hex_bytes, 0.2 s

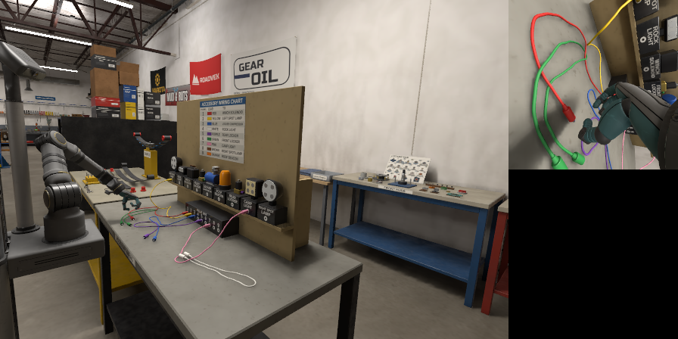R -631 452 1375, 25 92 -31, 79 0 62, 14, tips 14 20 91, 14 58 91, 5 37 62. Base. Camera 1383, 1 15 99, 100 -4 0

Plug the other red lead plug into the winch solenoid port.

86D7FA8E18077ED7E1D29800800800800800800800800800800800800
